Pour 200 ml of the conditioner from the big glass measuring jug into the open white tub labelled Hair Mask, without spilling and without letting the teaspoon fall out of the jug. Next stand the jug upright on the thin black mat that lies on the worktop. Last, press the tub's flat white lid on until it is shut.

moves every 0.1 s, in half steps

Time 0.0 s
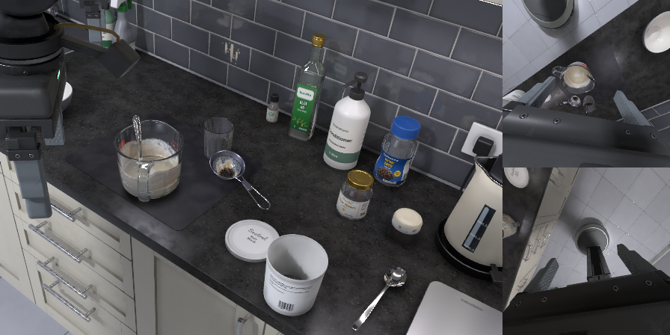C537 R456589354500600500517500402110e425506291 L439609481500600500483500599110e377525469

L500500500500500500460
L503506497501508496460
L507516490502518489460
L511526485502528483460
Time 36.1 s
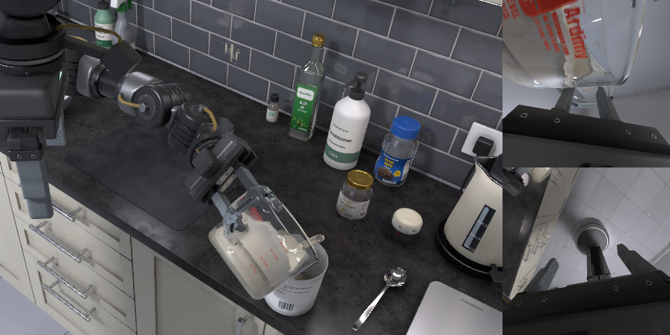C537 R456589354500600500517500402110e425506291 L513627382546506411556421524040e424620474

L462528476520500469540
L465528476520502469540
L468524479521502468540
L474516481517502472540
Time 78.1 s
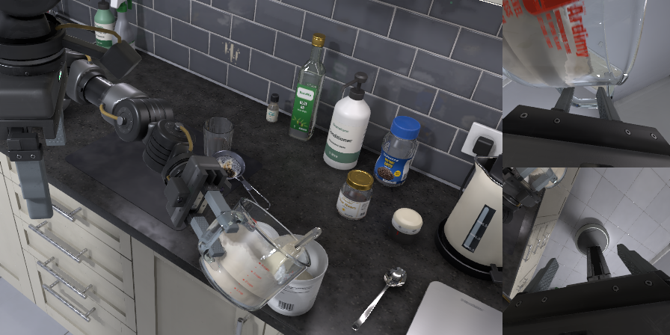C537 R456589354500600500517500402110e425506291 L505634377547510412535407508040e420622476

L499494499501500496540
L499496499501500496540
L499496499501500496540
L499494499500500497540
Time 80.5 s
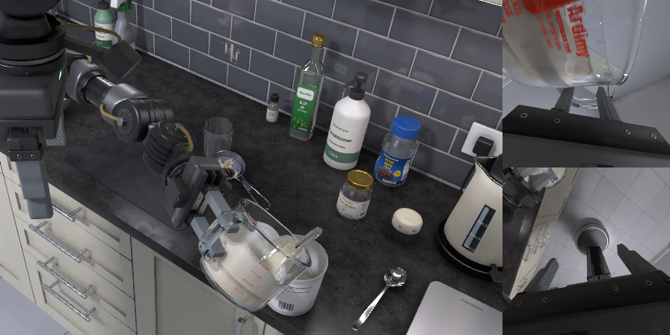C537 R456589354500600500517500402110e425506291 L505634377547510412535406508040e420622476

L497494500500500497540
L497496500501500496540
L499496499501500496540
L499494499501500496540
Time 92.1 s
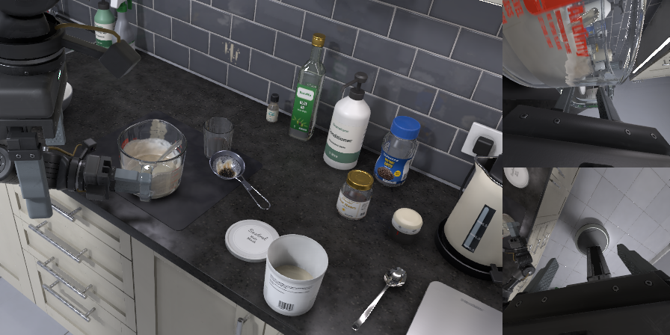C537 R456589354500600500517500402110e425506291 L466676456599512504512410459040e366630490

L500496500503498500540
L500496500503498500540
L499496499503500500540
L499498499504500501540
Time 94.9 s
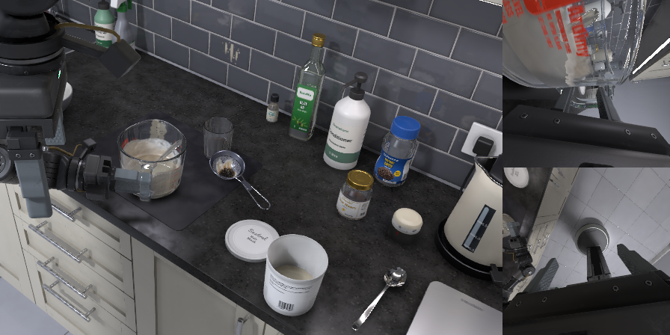C537 R456589354500600500517500402110e425506291 L466676456599512504512409459040e366630490

L499498499504500501540
L499498499504500501540
L500498500503500500540
L500498500503500500540
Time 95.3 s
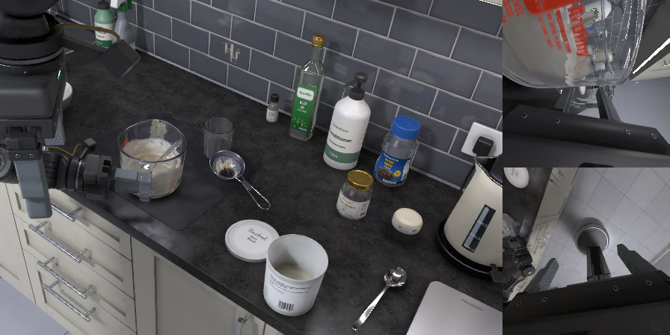C537 R456589354500600500517500402110e425506291 L466676456599512504513409459040e366630490

L501498499503500500540
L501498499504500501540
L501498499504500501540
L499498499503500500540
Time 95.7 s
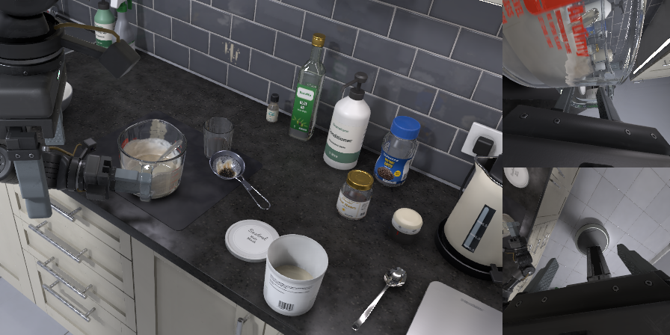C537 R456589354500600500517500402110e425506291 L466676456599512504513410459040e366630490

L499496499503500500540
L499496499503500500540
L500496500503500500540
L499496499503500500540
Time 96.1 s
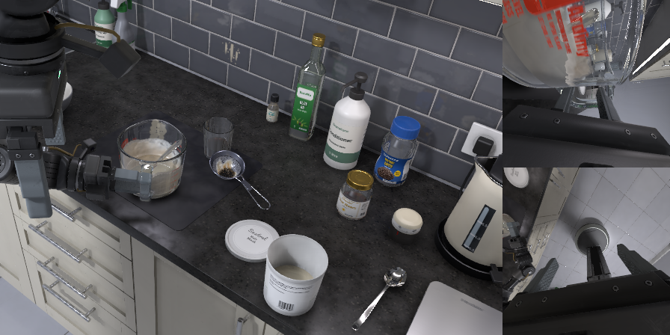C537 R456589354500600500517500402110e425506291 L466676456599512504512409459040e366630490

L499498499504500501540
L499498499504500501540
L500498500504500501540
L500498500503500500540
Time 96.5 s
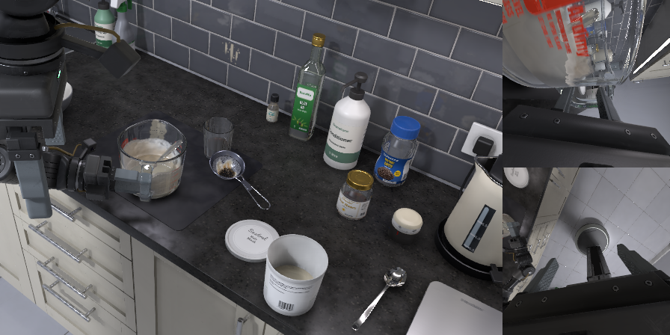C537 R456589354500600500517500402110e425506291 L466676456599512504513410459040e366630490

L500498500503500500540
L500498500503500500540
L500498500504500501540
L500498500504500501540
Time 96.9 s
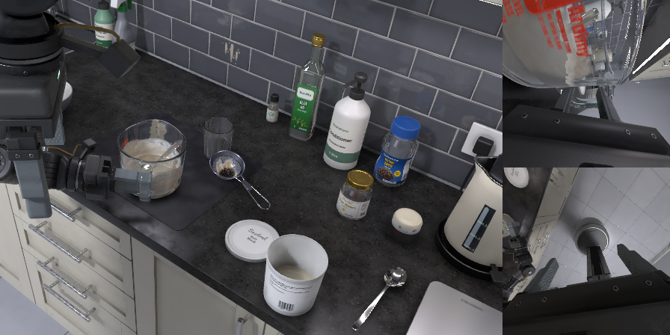C537 R456589354500600500517500402110e425506291 L466676456599512504513410459040e366630490

L500498500504500501540
L500498500503500500540
L500498500503500500540
L500498500504500501540
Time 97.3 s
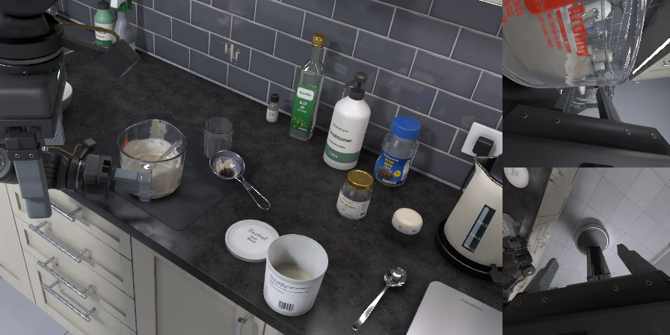C537 R456589354500600500517500402110e425506291 L466676456599512504512409459040e366630490

L500498500504500501540
L500498500504500501540
L499498499503500500540
L499498499503500500540
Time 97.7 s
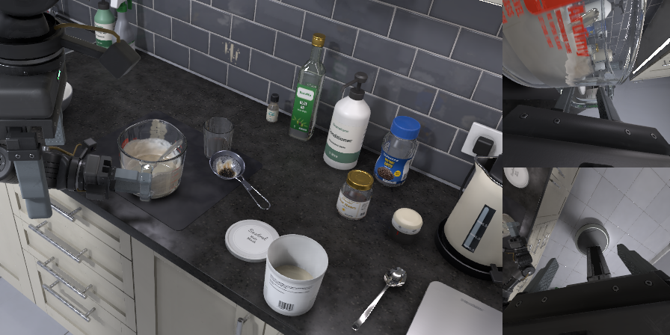C537 R456589354500600500517500402110e425506291 L466676456599512504512409459040e366630490

L499498499503500500540
L500498500504500501540
L501496499504500501540
L500496500504500501540
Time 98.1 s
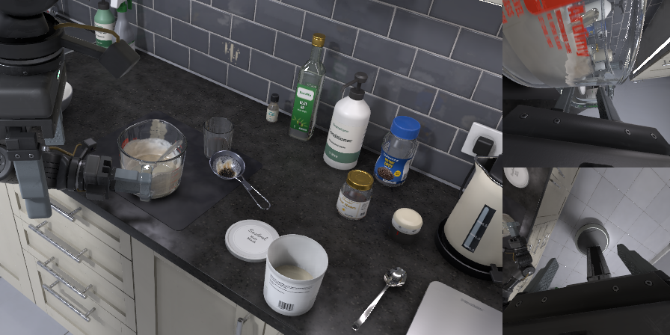C537 R456589354500600500517500402110e425506291 L466676456599512504513410459040e366630490

L500496500503500500540
L499496499503500500540
L499498499504498498540
L499498499506500500540
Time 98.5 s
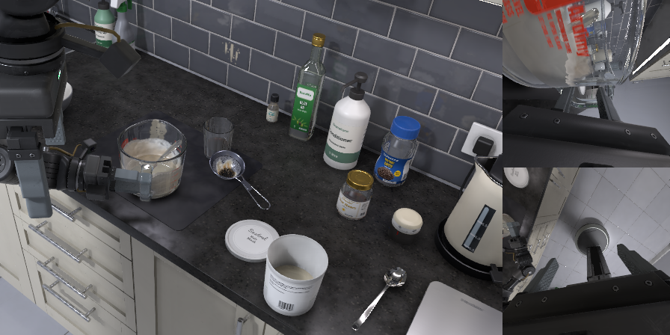C537 R456589354500600500517500402110e425506291 L466676456599512504512410459040e366630490

L499496499504500501540
L500496500503500500540
L500496500503500500540
L499496499504500501540
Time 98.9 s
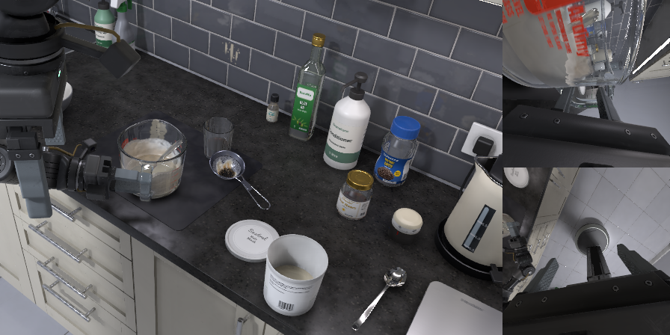C537 R456589354500600500517500402110e425506291 L466676456599512504513409459040e366630490

L499498499504500501540
L499498499504500498540
L499498499504500498540
L501496499504500501540
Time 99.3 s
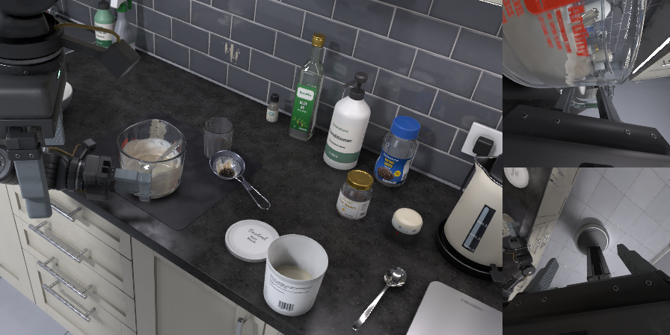C537 R456589354500600500517500402110e425506291 L466676456599512504512410459040e366630490

L501496499504500501540
L500496500503500500540
L499496499503500500540
L499496499503500500540
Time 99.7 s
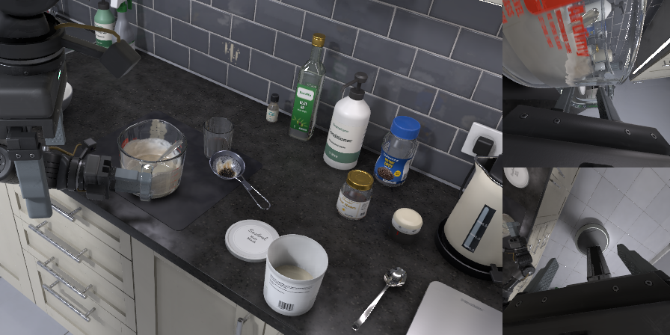C537 R456589354500600500517500402110e425506291 L466676456599512504513409459040e366630490

L499498499506500500540
L499498499506500500540
L499496499503500500540
L500496500503500500540
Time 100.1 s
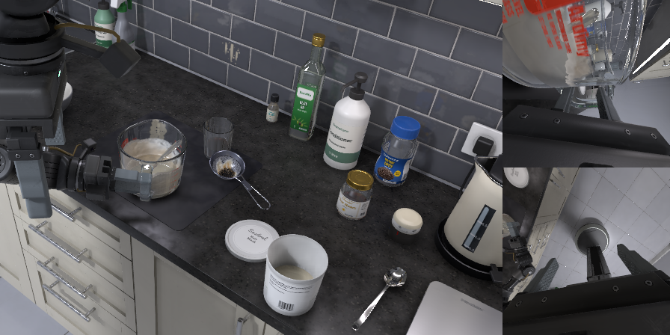C537 R456589354500600500517500402110e425506291 L466676456599512504513409459040e366630490

L499496499503500500540
L499498499504500501540
L499498499504500501540
L499498499504500501540
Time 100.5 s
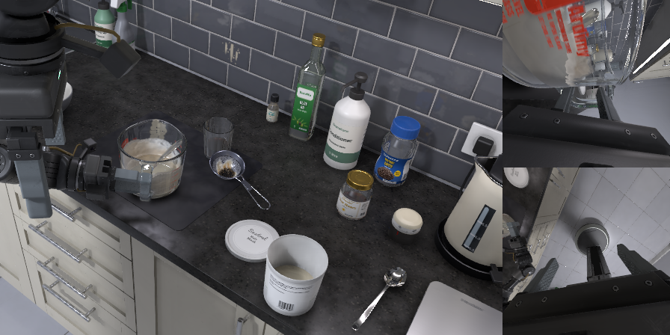C537 R456589354500600500517500402110e425506291 L466676456599512504513410459040e366630490

L499498499503500500540
L499496499503500500540
L499496499504500501540
L501498499504500501540
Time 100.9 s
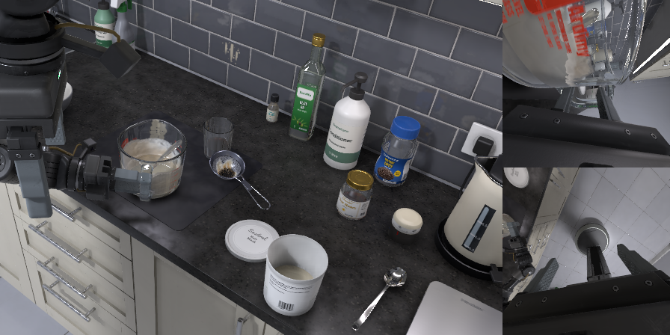C537 R456589354500600500517500402110e425506291 L466676456599512504513410459040e366630490

L500498500503500500540
L499496499503500500540
L499498499504500501540
L499498499504500501540e507496501
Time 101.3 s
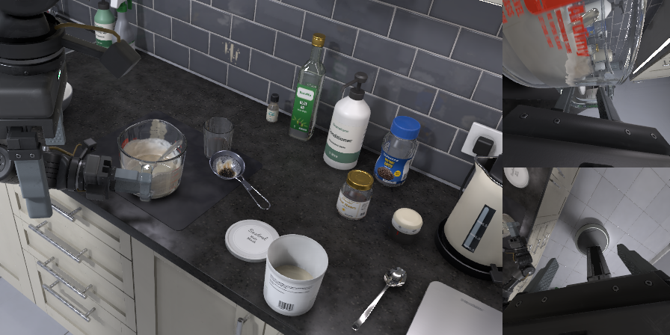C537 R456589354500600500517500402110e425506291 L466676456599512504513410459040e366630490

L500498500503500500540
L500496500503500500540
L500498500504500501540
L499498499504500501540
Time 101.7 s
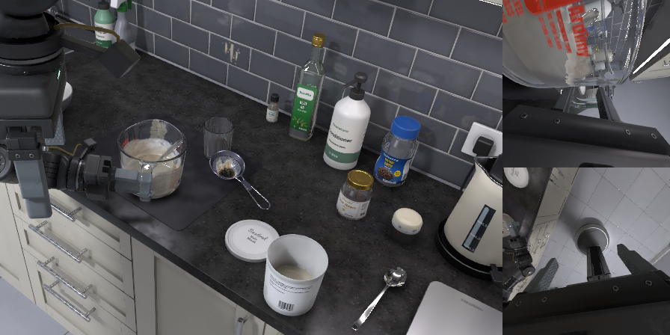C537 R456589354500600500517500402110e425506291 L466676456599512504513410459040e367629490

L499498499504500498540
L499496499503500500540
L500496500504500501540
L500496500504500501540
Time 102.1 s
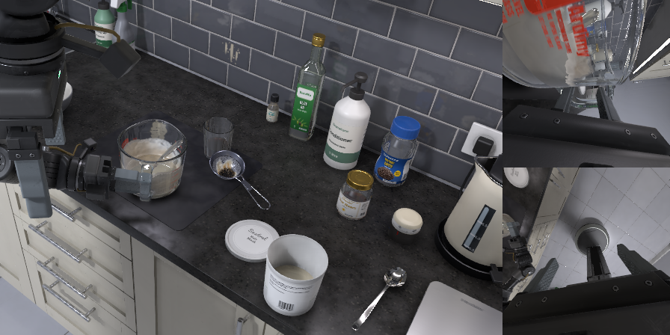C537 R456589354500600500517500402110e425506291 L466676456599512504513410459040e367629490

L499498499504500498540
L500496500503500500540
L500496500504500501540
L500498500504500501540
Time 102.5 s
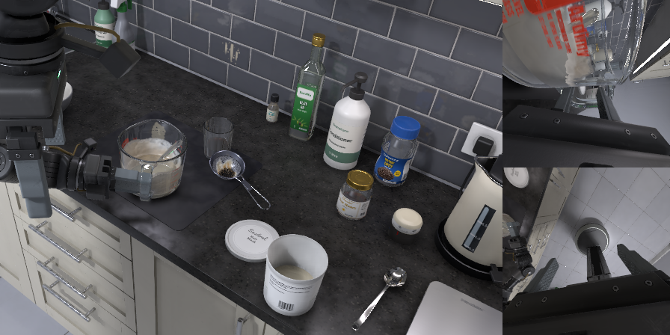C537 R456589354500600500517500402110e425506291 L466676456599512504513410459040e367629490

L499498499504500498540
L499498499504498498540
L499496499504498501540
L500496500504500501540
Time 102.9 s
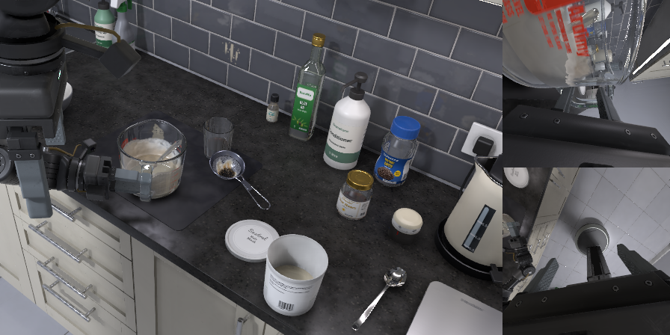C537 R456589354500600500517500402110e425506291 L466676456599512504513410459040e367630490

L499496499503500500540
L499496499503500500540
L499498499504500501540
L499498499506500500540
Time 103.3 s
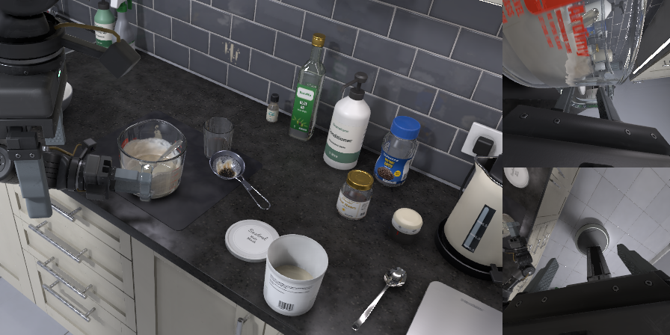C537 R456589354500600500517500402110e425506291 L466676456599512504513410459040e367629490

L499498499504500498540
L500496500503500500540
L500496500504500501540
L500496500504500501540
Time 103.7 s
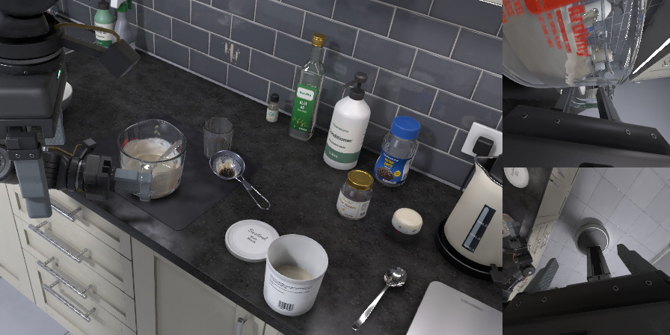C537 R456589354500600500517500402110e425506291 L466676456599512504513410459040e367630490

L500496500503500500540
L500496500503500500540
L499498499506500500540
L499498499506500500540
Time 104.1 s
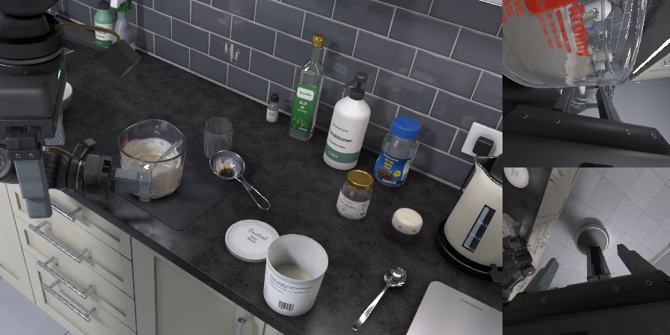C537 R456589354500600500517500402110e425506291 L466676456599512504513410459040e367629490

L499498499503500500540
L500496500503500500540
L499498499504500501540
L500498497504500501540
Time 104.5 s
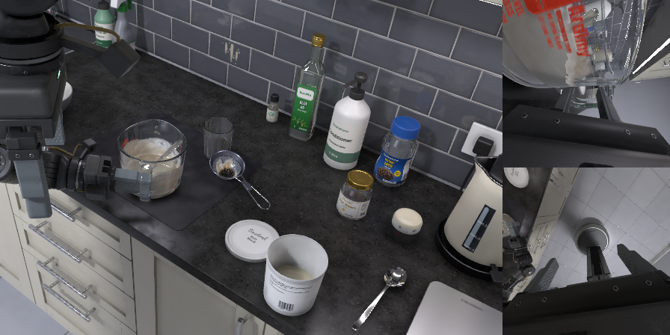C537 R456589354500600500517500402110e425506291 L466676456599512504513410459040e367629490

L499498499504500501540
L499496499503500500540
L500496500503500500540
L500496500503500500540
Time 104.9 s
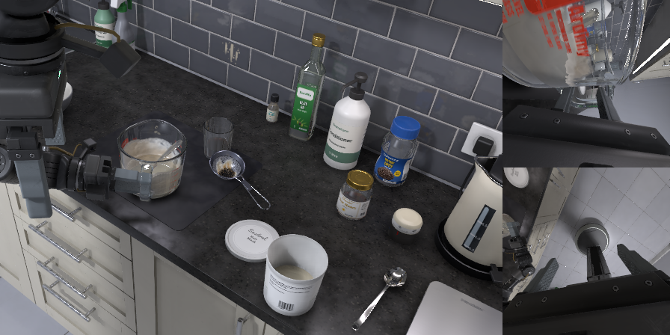C537 R456589354500600500517500402110e425506291 L466676456599512504513409459040e367629490

L499498499504500501540
L499498499506500500540
L499498499504500498540
L500496500503500500540
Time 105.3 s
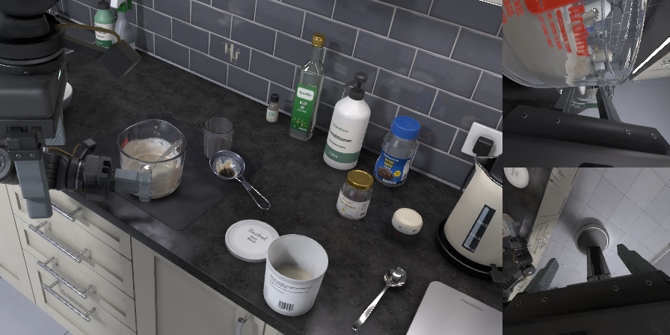C537 R456589354500600500517500402110e425506291 L466676456599511504512410459040e367630490

L500496500504500501540
L501496499504500501540
L500496500503500500540
L499496499503500500540
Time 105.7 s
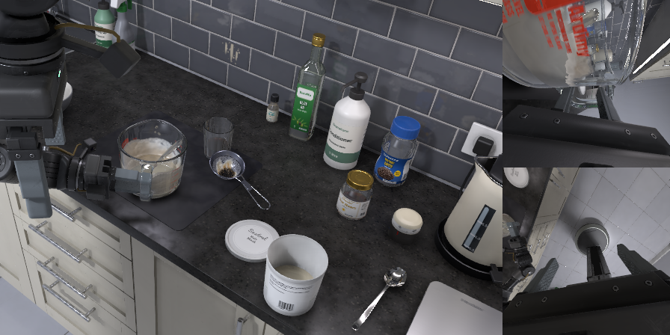C537 R456589354500600500517500402110e425506291 L466676456599512504513409460040e367629490

L499498499504500498540
L499498499506500500540
L499496499504500501540
L500496500504500501540
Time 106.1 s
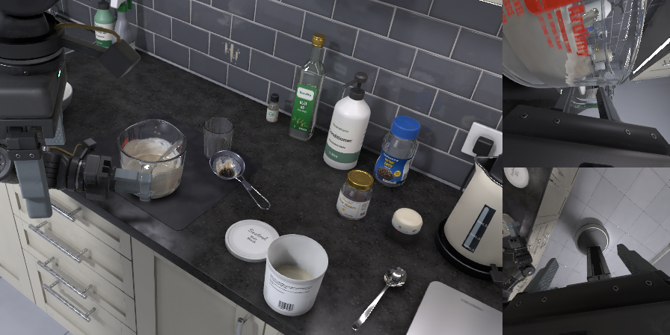C537 R456589354500600500517500402110e425506291 L466676456599512504513410459040e367629490

L500496500503500500540
L499498499504500498540
L499498499504500498540
L500496497504500501540
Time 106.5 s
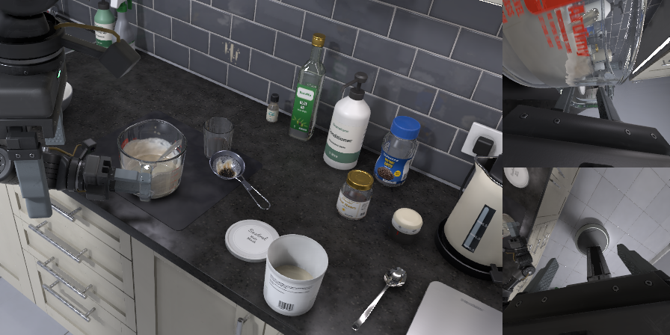C537 R456589354500600500517500402110e425506291 L466676456599511504512410459040e367630490

L501496499504500501540
L499496499504500501540
L499496499503500500540
L499496499503500500540
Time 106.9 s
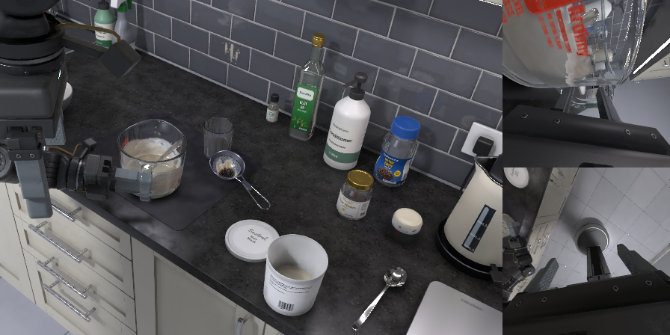C537 R456589354500600500517500402110e425506291 L466676456599512504513409459040e367629490

L499498499504500498540
L499498499504500498540
L500496500504500501540
L500496500504500501540
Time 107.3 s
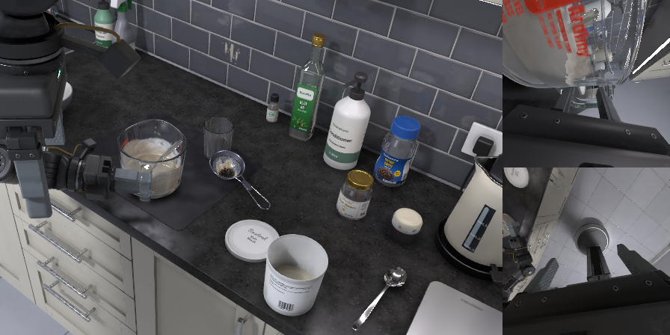C537 R456589354500600500517500402110e425506291 L466676456599512504513410459040e367630490

L500496500504500501540
L499498499504500498540
L499498499504500498540
L499496499503500500540
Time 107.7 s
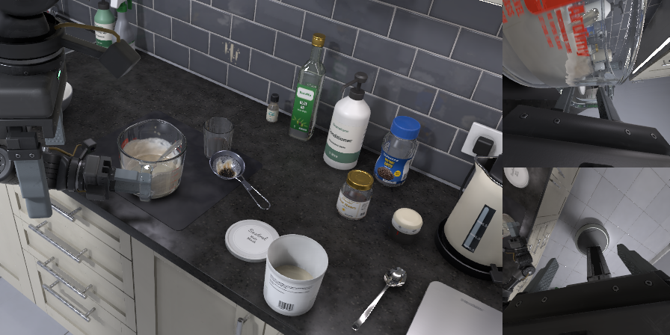C537 R456589354500600500517500402110e425506291 L466676456599512504512410459040e367630490

L501496499504500501540
L500496497504500501540
L499496499503500500540
L499496499503500500540
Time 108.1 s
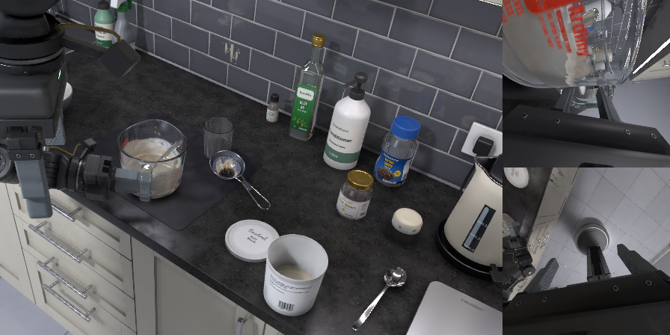C537 R456589354500600500517500402110e425506291 L466676456599512504513409460040e367629490

L499498499506500500540
L499498499506500500540
L500496500503500500540
L500496500503500500540
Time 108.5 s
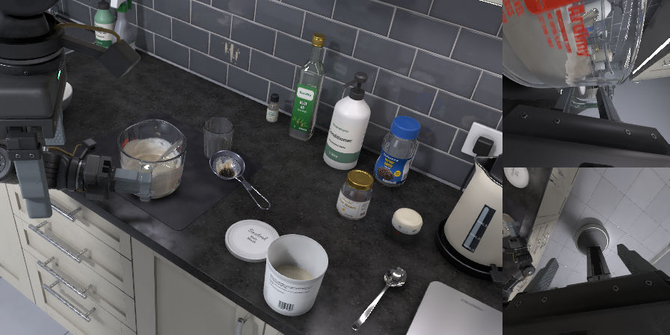C537 R456589354500600500517500402110e425506291 L466676456599512504513409460040e367630490

L500496500504500501540
L499498499506500500540
L499498499504500498540
L499496499503500500540
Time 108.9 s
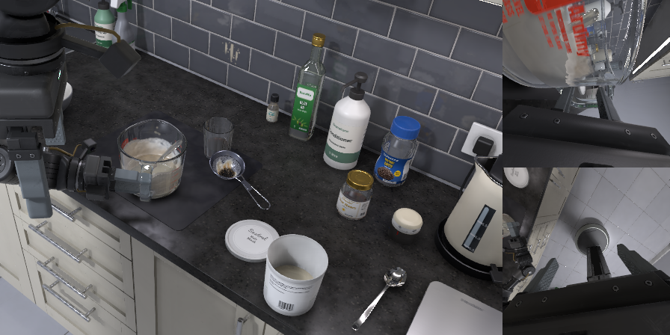C537 R456589354500600500517500402110e425506291 L466676456599512504512410459040e367630490

L500496500503500500540
L499496499504500501540
L499498499504500501540
L499498499504500501540
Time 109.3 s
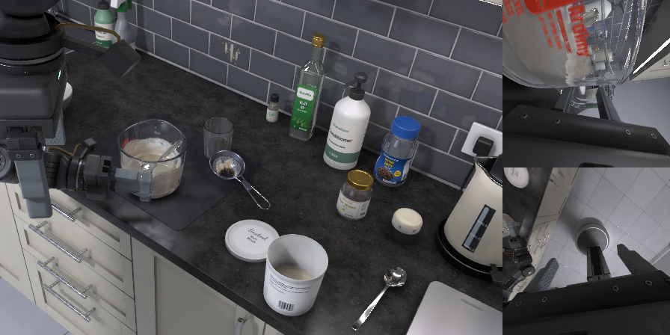C537 R456589354500600500517500402110e425506291 L466676456599512504513410459040e367629490

L499498499504500498540
L499496499504500498540
L500496500503500500540
L501496499504500501540
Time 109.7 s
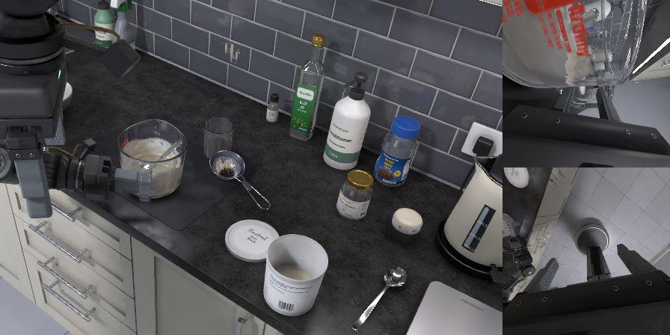C537 R456589354500600500517500402110e425506291 L466676456599512504512409459040e367630490

L501496499504500501540
L499496499503500500540
L499496499503500500540
L499498499506500500540
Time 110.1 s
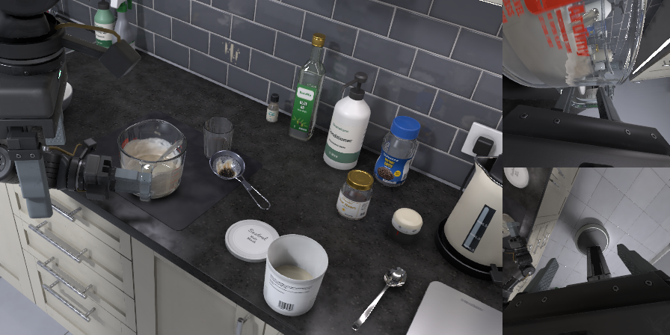C537 R456589354500600500517500402110e425506291 L466676456599512504513409459040e367629490

L499498499506500500540
L500496500503500500540
L500496500503500500540
L500496500504500501540
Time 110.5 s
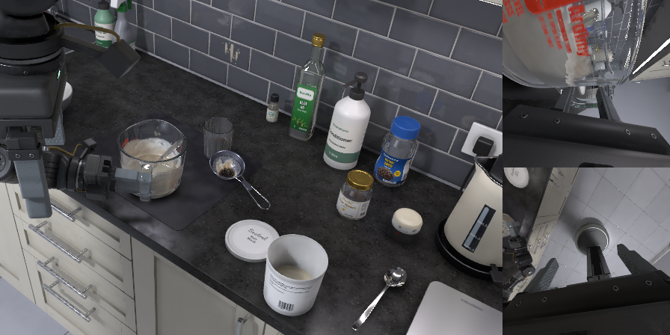C537 R456589354500600500517500402110e425506291 L466676456599512504513409459040e367629490

L499498499506500500540
L499498499504500498540
L499496499503500500540
L499496499503500500540
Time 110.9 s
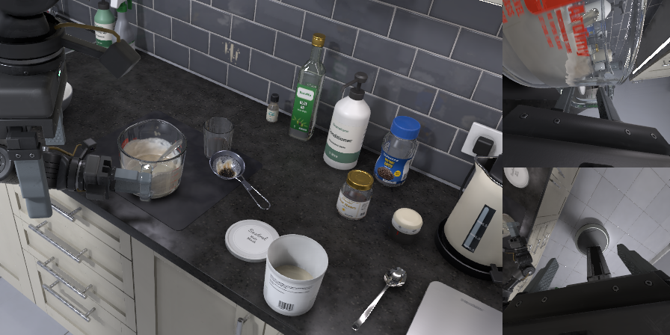C537 R456589354500600500517500402110e425506291 L466676456599512504513409459040e367630490

L500496497504500501540
L500498497504500501540
L499496499504500501540
L499496499504500498540
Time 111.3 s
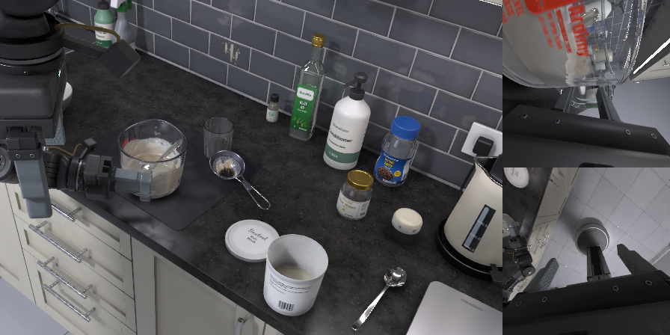C537 R456589354500600500517500402110e425506291 L466676456599512504513410459040e367630490

L499496499504500498540
L500496500503500500540
L500496500503500500540
L500498500504500501540
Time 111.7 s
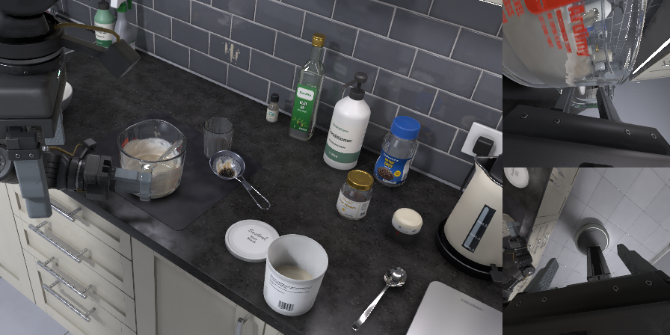C537 R456589354500600500517500402110e425506291 L466676456599512504513409460040e367630490

L499498499506500500540
L499498499506500500540
L499496499503500500540
L500496500503500500540
